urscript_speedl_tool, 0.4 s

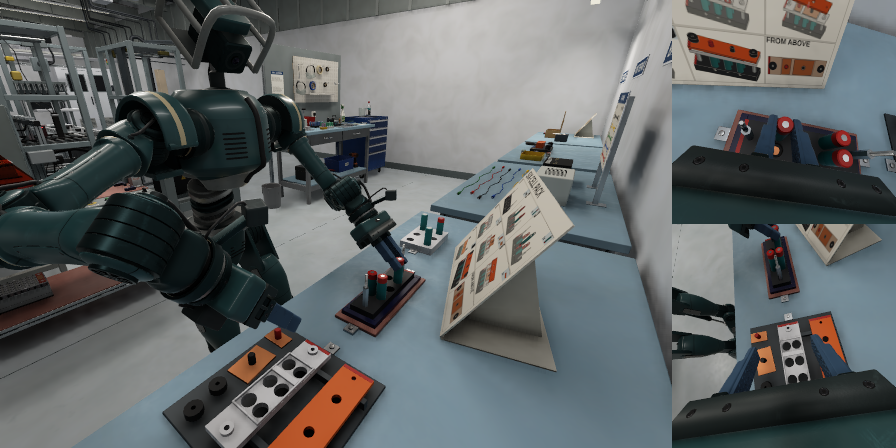R -89 270 344, 38 76 52, 80 0 -59, 72. L 147 353 623, 59 68 -44, -60 0 -80, 20. Base. Camera 428, 0 38 92, 100 -1 0

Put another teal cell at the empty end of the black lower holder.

speedl(in_tool([0.000, 0.000, 0.000, 0.00, 0.00, 0.00]), a=5) # right
rq_move(88) # right
speedl(in_tool([-0.008, 0.000, 0.009, 0.00, 0.00, 0.00]), a=5) # left
rq_move(230) # left
set_base([0.000, 0.000, 0.000])
